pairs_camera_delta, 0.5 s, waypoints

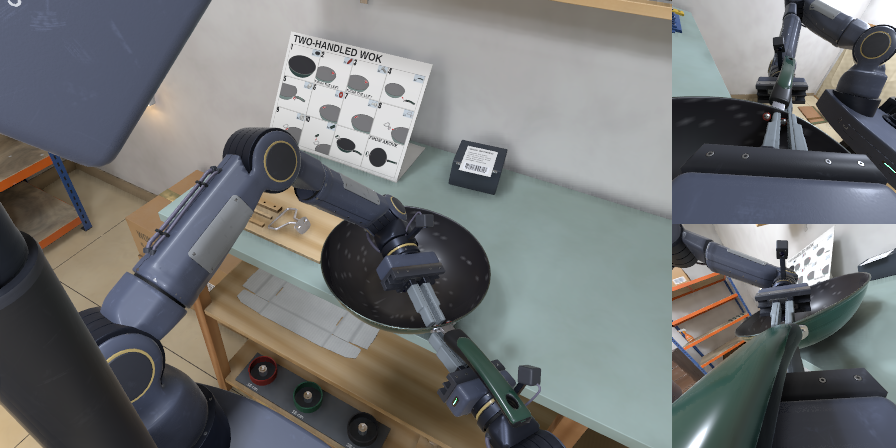R 175 197 794, -45 -58 67, 85 -5 53, 7. L 166 160 805, 32 78 -53, -88 5 -47, 10. Base. Camera 746, 0 -74 -67

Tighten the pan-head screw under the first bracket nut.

R: position x=+0 y=-1 z=+0 grip=-3 | L: position x=+1 y=+2 z=-1 grip=-4 | base forward=+0 left=+0 turn_left=+0.0
